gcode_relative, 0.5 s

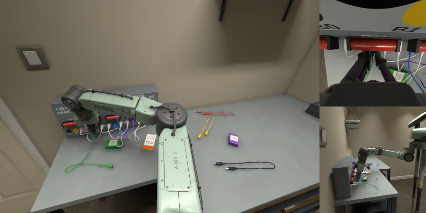R 647 483 55, 28 17 -95, 54 -84 0, 10. Base. Camera 242 24 518, 82 23 -53, 27 -96 0

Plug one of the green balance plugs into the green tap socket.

G91 G1 X7.7 Y4.6 Z-1.9 A4.5 B-6.7 C-0.2 S0.5
